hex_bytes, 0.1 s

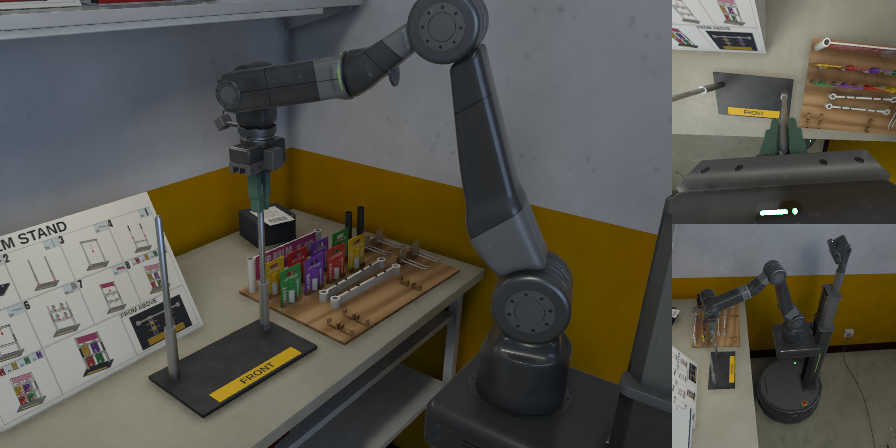R -139 424 1113, 0 100 0, 52 0 86, 12. Base. Camera 708, 0 38 92, 100 -1 0

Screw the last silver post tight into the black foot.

8058007FE7FF80081AFEF800800800
